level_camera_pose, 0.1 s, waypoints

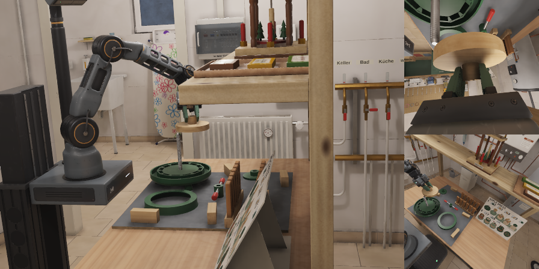R -62 382 1965, 9 76 -64, 99 1 15, 31. Base. Camera 657, -1 22 97, 100 6 0
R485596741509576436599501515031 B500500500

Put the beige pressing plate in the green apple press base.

R472597746509576436599501515021
